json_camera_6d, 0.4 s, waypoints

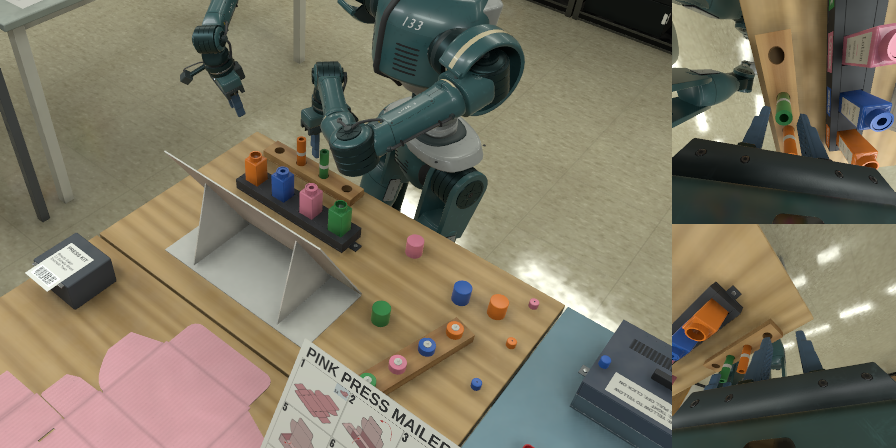R -247 -292 1782, 20 61 77, -49 -62 61, 33. L -28 -182 1746, -4 73 69, -87 31 -38, 39. Base. Camera 2050, 4 -71 -70
{"right": {"position": [-0.247, -0.292, 1.782], "rotation": [-0.852, 0.494, -0.175, -0.486, -0.621, 0.615], "gripper": 0.033}, "left": {"position": [-0.028, -0.182, 1.746], "rotation": [0.485, 0.616, -0.621, -0.873, 0.306, -0.379], "gripper": 0.039}, "base": [0.000, 0.000, 0.000]}

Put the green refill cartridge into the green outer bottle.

{"right": {"position": [-0.247, -0.292, 1.782], "rotation": [-0.851, 0.494, -0.175, -0.487, -0.620, 0.615], "gripper": 0.033}, "left": {"position": [-0.028, -0.181, 1.746], "rotation": [0.485, 0.616, -0.620, -0.873, 0.305, -0.379], "gripper": 0.000}, "base": [0.000, 0.000, 0.000]}
